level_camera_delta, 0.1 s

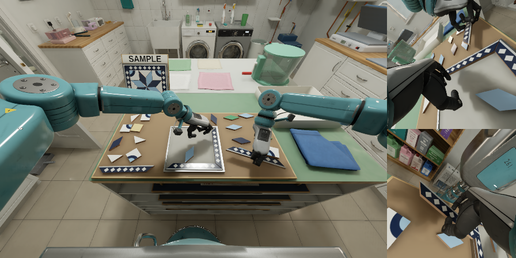R 241 459 256, 0 100 0, -35 0 -94, 12, tips 18 29 107, 18 66 108, 6 45 63. L 27 460 363, 0 100 0, -95 0 -32, 19, tips 17 -23 106, 17 -70 107, 6 -43 74. Base. Head 0 49. Camera 511, 0 75 66, 100 0 0

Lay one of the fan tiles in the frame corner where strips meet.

R476499518500533500488t500510496i501490495m500500500 L464500519500482500499t500500500i500500500m500500500 B500500500 E499500
